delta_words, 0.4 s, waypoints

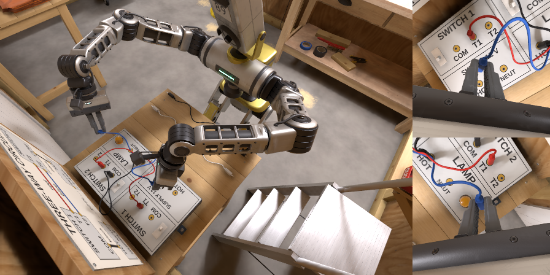R -334 605 375, 8 91 -41, -91 -10 -40, 11. L -124 605 191, -40 89 -21, -5 20 98, 11. Base. Camera 737, 3 86 50, 100 -4 0

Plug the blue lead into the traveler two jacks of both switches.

R left 22 down 2 near 30 tipnear 13 cw 4 tipright 7 close 11 L left 41 near 11 tipaway 3 ccw 8 tipleft 15 close 11 B500500500
